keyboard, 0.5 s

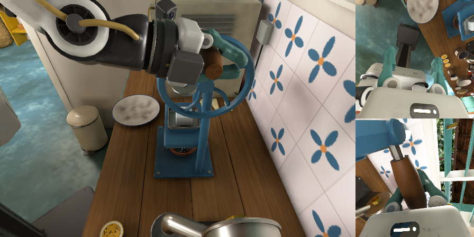R 79 135 252, 95 27 14, 27 -96 0, 3. L -272 110 633, 0 100 0, 70 0 -72, 72. Camera 605, 0 69 72, 100 0 0

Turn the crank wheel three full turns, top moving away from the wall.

R> a59 f81 z3 L> d1
